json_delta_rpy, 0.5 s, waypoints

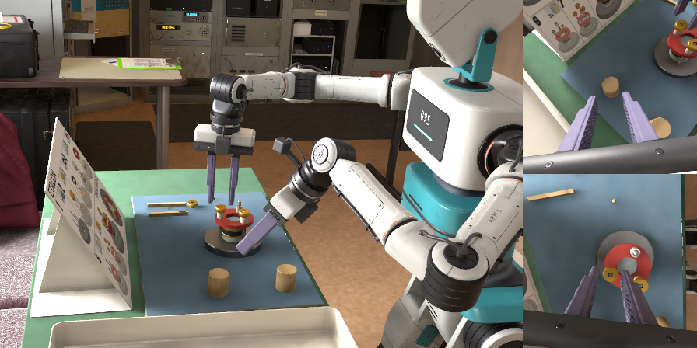R 544 -141 132, 1 -1 -100, -98 22 -2, 35. L 509 105 151, 47 -33 -82, -57 -82 0, 41. Base. Camera 690 1236 766, -16 -91 -38, -99 14 7

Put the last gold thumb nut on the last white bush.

{"right": {"position": {"x": 8.8, "y": -91.4, "z": -12.4}, "rotation": {"roll": -14.3, "pitch": -7.7, "yaw": 48.8}, "grip": 0.31}, "left": {"position": {"x": 0.0, "y": -0.1, "z": -0.2}}, "base": {"forward": 0.1, "left": 0.0, "turn_left": 0.0}}
